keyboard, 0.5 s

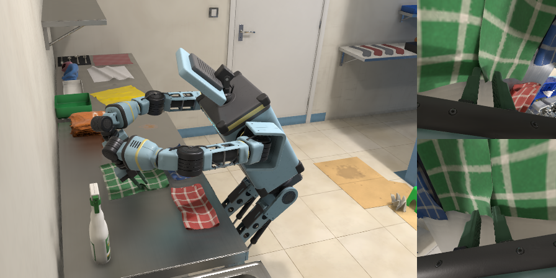R -335 958 1647, 45 87 21, -79 50 -37, 20. L -240 957 1429, 45 87 20, 80 -49 35, 20. Base. Camera 1887, 2 46 89, 100 -3 0

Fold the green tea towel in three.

R> a25 r22 s14 k4 j10 L> a25 r21 s13 k4 j10
